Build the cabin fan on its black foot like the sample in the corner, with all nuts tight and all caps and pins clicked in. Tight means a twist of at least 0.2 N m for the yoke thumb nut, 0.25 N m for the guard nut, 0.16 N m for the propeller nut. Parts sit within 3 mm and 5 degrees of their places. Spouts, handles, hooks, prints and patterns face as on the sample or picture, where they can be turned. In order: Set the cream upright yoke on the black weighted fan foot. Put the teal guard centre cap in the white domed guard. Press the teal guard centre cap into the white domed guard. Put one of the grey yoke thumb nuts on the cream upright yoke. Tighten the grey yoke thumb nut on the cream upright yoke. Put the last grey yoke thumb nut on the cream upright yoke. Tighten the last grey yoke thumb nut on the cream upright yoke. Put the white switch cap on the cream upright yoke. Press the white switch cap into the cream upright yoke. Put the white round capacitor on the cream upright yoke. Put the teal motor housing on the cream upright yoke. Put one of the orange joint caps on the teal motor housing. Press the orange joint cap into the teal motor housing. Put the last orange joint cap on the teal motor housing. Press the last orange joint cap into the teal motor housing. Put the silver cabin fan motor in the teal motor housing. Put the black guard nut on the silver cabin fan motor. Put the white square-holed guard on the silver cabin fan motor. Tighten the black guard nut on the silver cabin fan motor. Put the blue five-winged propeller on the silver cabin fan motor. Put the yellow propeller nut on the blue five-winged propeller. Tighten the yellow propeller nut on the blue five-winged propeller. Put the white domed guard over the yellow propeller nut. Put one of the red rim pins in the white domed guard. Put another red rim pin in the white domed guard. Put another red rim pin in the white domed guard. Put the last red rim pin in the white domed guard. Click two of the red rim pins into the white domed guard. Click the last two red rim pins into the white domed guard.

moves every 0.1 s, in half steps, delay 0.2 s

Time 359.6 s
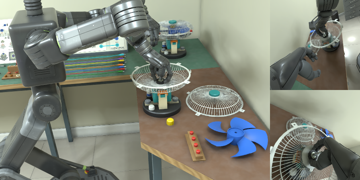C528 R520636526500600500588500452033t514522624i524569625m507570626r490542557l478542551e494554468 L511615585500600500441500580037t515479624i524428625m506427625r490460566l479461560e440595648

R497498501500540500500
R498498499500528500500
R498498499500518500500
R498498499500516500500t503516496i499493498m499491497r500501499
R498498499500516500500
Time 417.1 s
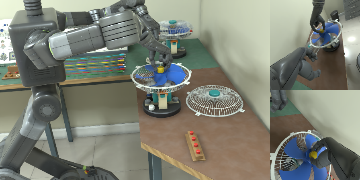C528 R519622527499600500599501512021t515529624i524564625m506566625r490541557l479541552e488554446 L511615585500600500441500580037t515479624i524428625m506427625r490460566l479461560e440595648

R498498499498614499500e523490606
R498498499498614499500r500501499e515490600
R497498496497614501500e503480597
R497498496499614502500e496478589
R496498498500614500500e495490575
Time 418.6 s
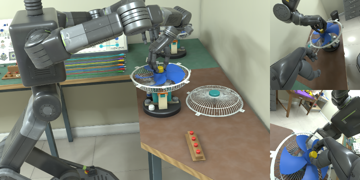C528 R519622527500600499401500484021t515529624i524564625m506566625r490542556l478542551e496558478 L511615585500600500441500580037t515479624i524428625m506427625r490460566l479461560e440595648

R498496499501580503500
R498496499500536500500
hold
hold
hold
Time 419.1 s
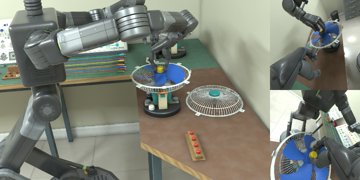C528 R519622526500600500408500540021t514529624i524564625m506566625r490542556l478542551e494557464 L511615585500600500441500580037t515479624i524428625m506427625r490460566l479461560e440595648

hold
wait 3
Rt502512497i499494498m500495498
R498496499500492500500t500503500i500499500m500499500
R498496499500454500500t500499500i500501500m500501500e506500547
R497498501500412500500t500499500i500502500m500502500
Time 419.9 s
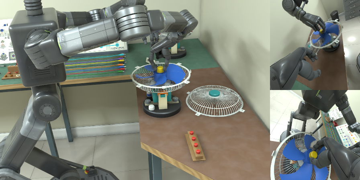C528 R519622526500600500408500539022t515528624i524564625m506566625r490542556l478542551e494557465 L511615585500600500441500580037t515479624i524428625m506427625r490460566l479461560e440595648

R497498501500390500500t500499500i500502500m500502500
R497498501500386500500t500498500i500503500m500503500
R496498498500386500500t499497499i500503500
R497498496498386499500i500503500r500500501e492484545
R497498496499386497500t500498500r500498503l500500502
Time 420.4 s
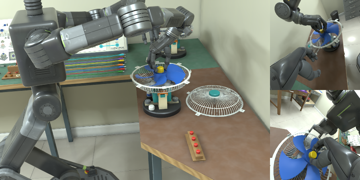C528 R519622527500600501409500459028t515525625i524568625m506569625r490542556l478542551e496557482 L511615585500600500441500580037t515479624i524428625m506427625r490460566l479461560e440595648

R499498497501386498500r500498506l501498505
R498498499500386500500r500500504l500499503e490468498
R498498499500386500500r500500503l500498505
R499498497500388500500r500500502l500499504
R499498497500386500500r500500502l501499503
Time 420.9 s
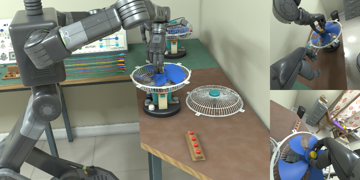C528 R519622527500600500489500401033t515523624i524570625m506570625r490541561l478540555e493550483 L511615585500600500441500580037t515479624i524428625m506427625r490460566l479461560e440595648

R499498497500388500500r500500502e489472444
R499498497500388500500r500500502l501500501
R497498496500388500500m501501500r500500502l500500501
R496498498501388498500
R498498499501386498500
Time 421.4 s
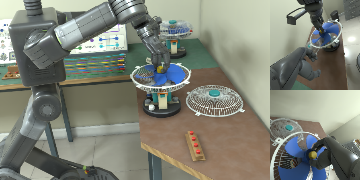C528 R519622527499600500579500439033t515522624i524570625m506570625r490541565l479539559e490544467 L511615585500600500441500580037t515479624i524428625m506427625r490460566l479461560e440595648

R499498497500388500500e475516393
R499498497500392500500
R499498497502396501500
R501498498502408501500e474512439
R501498498502422501500
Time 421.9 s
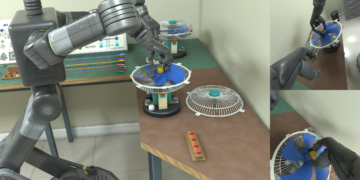C528 R519622527500600499594500535033t515522624i524570625m507571625r490541566l478539560e483549441 L511615585500600500441500580037t515479624i524428625m506427625r490460566l479461560e440595648

R500496500502430501500
R500496500503446499500
R502496501501474498500
hold
hold
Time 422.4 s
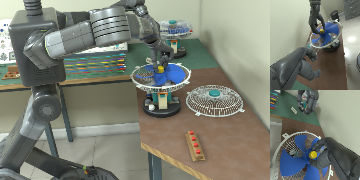C528 R519622526500600500556500583033t515522624i524570625m507571625r490541566l478539560e480552435 L511615585500600500441500580037t515479624i524428625m506427625r490460566l479461560e440595648

R496498498500500500500
hold
hold
hold
hold
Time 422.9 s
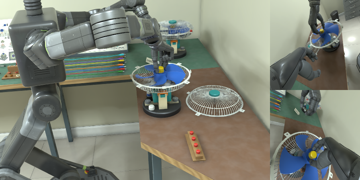C528 R519622526500600500555500583033t515522624i524570625m507571625r490541566l478539560e480552435 L511615585500600500441500580037t515479624i524428625m506427625r490460566l479461560e440595648

R499500502
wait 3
R497498501t500505500i500495500m500495500
hold
Rt500505500i500494500m500495500
R496498500t500505500i500494500m500495500
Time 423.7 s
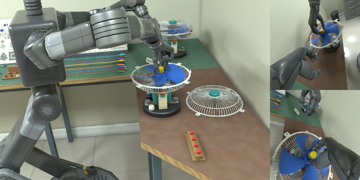C528 R519622526500600500555500583028t515525624i524568626m507568625r490541566l478539560e481552435 L511615585500600500441500580037t515479624i524428625m506427625r490460566l479461560e440595648

Rt501500500i499499500m500495500
Rt501507498i499497499m499497499l500500499
Rt502515496i499494498m499495497r500500497l501500497
Rt502520494i499490497m499492496
Rr500500497l501501497
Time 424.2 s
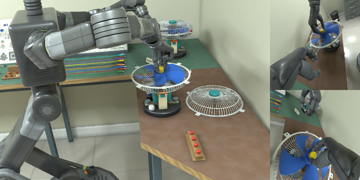C528 R519622527500600500555500583022t515527624i524565626m506565625r490541565l479539559e481552435 L511615585500600500441500580037t515479624i524428625m506427625r490460566l479461560e440595648

Ri498489497m500491497r500500497l501500498
R497498501500514500500t502518495l500500498
R497498501500540500500r500500497l500500498e506508505
R498498499500562500500e514524509
R498498499500574500500i498490497r500501497l500501498
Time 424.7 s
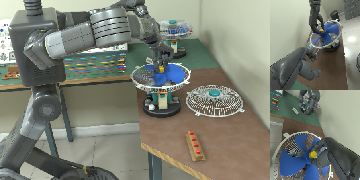C528 R519622527500600500565501576021t514528624i524564626m506565625r490540560l479540555e481552436 L511615585500600500441500580037t515479624i524428625m506427625r490460566l479461560e440595648

R498498499500586500500
R499498502500598500500
R499498502500608500500r499501498l500501498
R498498499498612499500
R498498499498614499500
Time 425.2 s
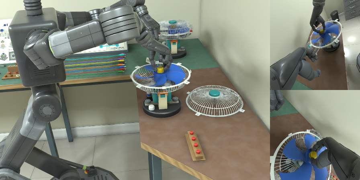C528 R519622527499600500600501506021t514528624i524564626m506565625r490542557l478541552e488551449 L511615585500600500441500580037t515479624i524428625m506427625r490460566l479461560e440595648

R498498499500614500500
R496498498500616500500e515504598
R496498498499614502500e505492593
R496498498497614501500e493476590
R496498498498614499500
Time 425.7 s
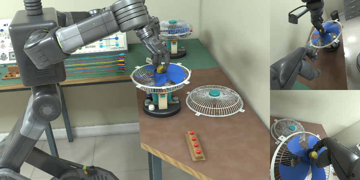C528 R519623527500600500556501417021t514528624i524564626m506565625r490542556l478541551e493550474 L511615585500600500441500580037t515479624i524428625m506427625r490460566l479461560e440595648

R498498499500614500500e502516547
R499498497502614501500
R497498496500614500500
R496498498500614500500
R496498498500614500500
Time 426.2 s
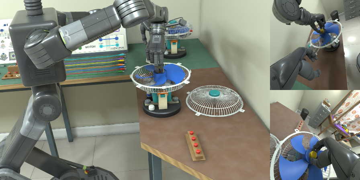C528 R519622527500600500457500410021t514528624i524564626m506565625r490542556l478541551e494553486 L511615585500600500441500580037t515479624i524428625m506427625r490460566l479461560e440595648

R496498498500612500500e508520473
R496498498500612500500
R496498498500614500500
R499498497500614500500
R498496499500606500500
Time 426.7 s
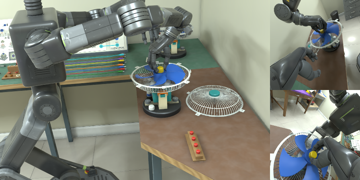C528 R519623527500600500401500490021t514528624i524564626m506565625r490542556l478541551e496558477 L511615585500600500441500580037t515479624i524428625m506427625r490460566l479461560e440595648

R496496498502568501500
hold
hold
hold
hold
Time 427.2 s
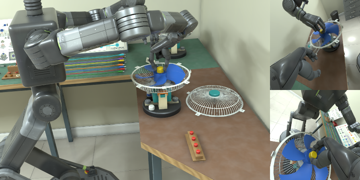C528 R519623527500600500408500540021t514528624i524564626m506565625r490542556l478541551e494557464 L511615585500600500441500580037t515479624i524428625m506427625r490460566l479461560e440595648

hold
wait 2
Rt503514496i499492497m500493497r500501500
R496496498500492500500t501505499i500497499m500498499
R496496498500454500500t500499500i500501500m500501500r500499500
R498496499500412500500i500502500m500502500r500499500
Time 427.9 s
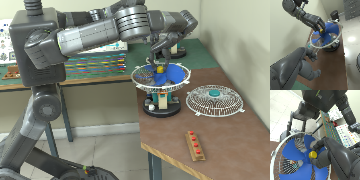C528 R519622527500600500407500538022t515527624i524564625m506565625r490543556l478541551e494557465 L511615585500600500441500580037t515479624i524428625m506427625r490460566l479461560e440595648

R497498501498392499500t499499500i500502500m500502500
R497498501498386499500t499498500i500503500m500502500
R497498501500386500500t499496500i500506500m500504500r500500501l500499501e494488564
R496498498500386500500t500496500r500498503l501498503
R497498496501386498500t501499500i500503500r500499506l501498505
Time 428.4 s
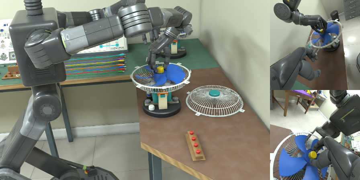C528 R519622527500600501414500450030t514524625i524568626m506569625r490542556l478541551e496558482 L511615585500600500441500580037t515479624i524428625m506427625r490460566l479461560e440595648

R499498497501386498500r500499504
R501498498498388499500i500499500r500500503e487464498
R499498497498386499500r500500502l500500502e481446493
R496498498500388500500r500500502
R496498498500386500500r500500502l500500502
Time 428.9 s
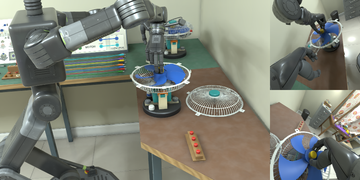C528 R519622527500600500499500400033t515523625i524571626m506571625r490540562l479539556e493549484 L511615585500600500441500580037t515479624i524428625m506427625r490460566l479461560e440595648

R499498497500388500500r500500502
R500498496500388500500r500500502l501500502
R499498497500388500500r500500502
R499498497500386500500
R499498497500388500500
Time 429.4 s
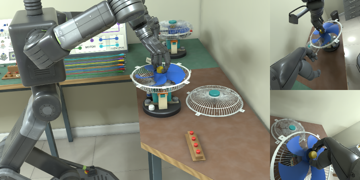C528 R519622527500600500586500448033t515523625i524570626m506571625r490540566l479539559e490543467 L511615585500600500441500580037t515479624i524428625m506427625r490460566l479461560e440595648

R499498497502388501500
R498498499502392501500e473524399
R499498497502396501500
R499496497501408498500
R501498498503424499500
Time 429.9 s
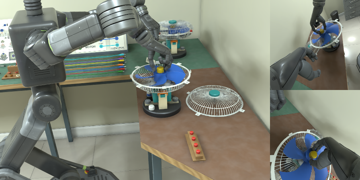C528 R519622527499600499590501544033t515523625i524570626m506571625r490540566l479539560e483548442 L511615585500600500441500580037t515479624i524428625m506427625r490460566l479461560e440595648

R500498500502430501500
R500498500500446500500e495506487
hold
R500498500500494500500
hold
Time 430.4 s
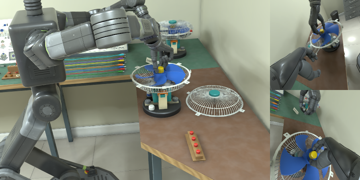C528 R519622526500600500555500583033t515523625i524570626m506571625r490540566l479539560e481551435 L511615585500600500441500580037t515479624i524428625m506427625r490460566l479461560e440595648

R498498499500500500500
Rt500504500i500496500m500497500
Rt500506500i500494500m500495500
Rt500506500i500494500m500495500
Rt500505500i500494500m500495500
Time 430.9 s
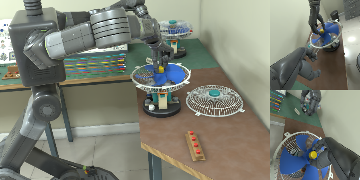C528 R519622526500600500555500583027t515526625i524567626m506568625r490540566l479539560e481552435 L511615585500600500441500580037t515479624i524428625m506427625r490460566l479461560e440595648

Rt500503499i499497499m500498499
Rt501511497i499495498m500496498r500500498l500500498
Rt502518495i498492497m500493497r500500497l500500497
Rt502519494i498490497m499491497r500500497l501500497
Rt502519494i498489497r500500497l501501497
Rr500500497
R497498501500504500500r500500497l500500498
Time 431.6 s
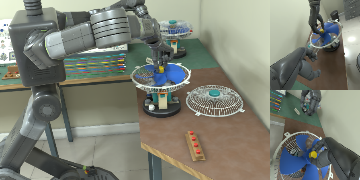C528 R519622526500600500555500583021t515529624i524565625m506566625r490540563l479539557e481552435 L511615585500600500441500580037t515479624i524428625m506427625r490460566l479461560e440595648

R497498501500528500500r500500497l500500498e504512500
R498498499500554500500e512528503
R498498499500570500500t502518494r500501497l500501498e519534511
R498498499500586500500
R500498500500598500500
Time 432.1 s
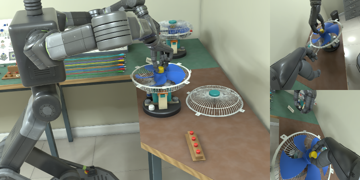C528 R519622526499600500574501567021t515529624i524565626m506566625r490540559l479540553e483556436 L511615585500600500441500580037t515479624i524428625m506427625r490460566l479461560e440595648

R499498502500604500500r500501499l500501499
R497498501498606499500
R498498499498606499500
R496498498498608499500r499501499e519478604
R497498496500608500500
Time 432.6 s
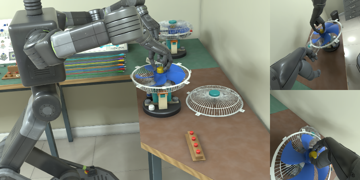C528 R519622527500600500599500485021t515529624i524565626m505565625r490541557l478541551e491553456 L511615585500600500441500580037t515479624i524428625m506427625r490460566l479461560e440595648

R496498498500604500500e507490588
R496498498500586500500e502490572
R496498498497564501500e495482553
R497498496499550502500e494484541
R497498496500546500500
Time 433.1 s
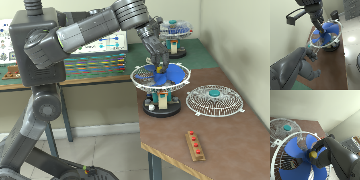C528 R519622527500600500551500414021t515529624i524565626m505565625r490542556l478541551e493549477 L511615585500600500441500580037t515479624i524428625m506427625r490460566l479461560e440595648

R497498496500546500500
R496498498500548500500
R498498499500548500500
R498498499500548500500
R497498496500548500500e502510514
